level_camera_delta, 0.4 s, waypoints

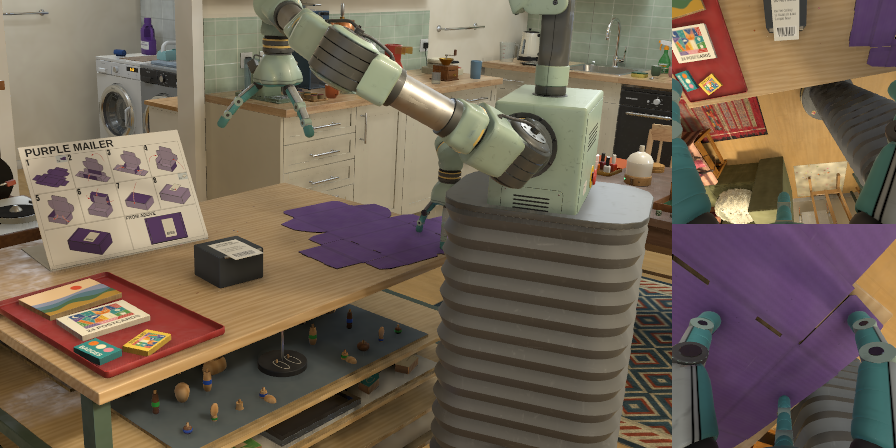R 310 683 2092, 0 100 0, 76 1 -65, 142, tips 0 -83 146, 72 42 146, -73 42 146. L -107 317 1615, 0 100 0, 39 0 92, 142, tips 0 109 127, 94 -54 130, -94 -54 130. Base. Camera 1587, 1 30 95, 100 -3 0

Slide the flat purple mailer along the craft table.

R504498501498505501500t500494496i505504496m497503497 L500500501t500501500i501499499m499499499 B500500500
